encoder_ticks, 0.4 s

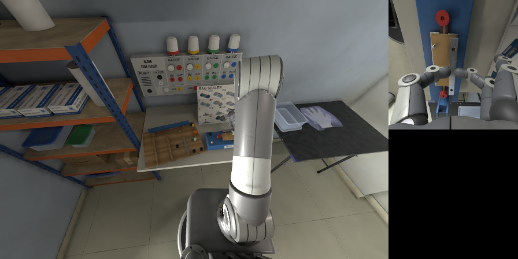R joints -5 36 -20 105 4 49 -44, 587 -97 956, 0 -1 -100, 99 14 0, 7, tips 0 -17 158, 30 100 175, 0 13 160, -30 95 176. Torso joints 821. Base. Camera 15 157 1684, 61 1 -79, 2 -100 0
1988,2453,1826,3247,2090,2601,1548,7,0,-17,158,30,100,175,0,13,160,-30,95,176,821,0,0,2048

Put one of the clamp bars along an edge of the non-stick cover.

1988,2454,1822,3243,2090,2602,1547,0,0,-6,151,30,100,174,0,-5,149,-30,96,176,820,0,0,2048
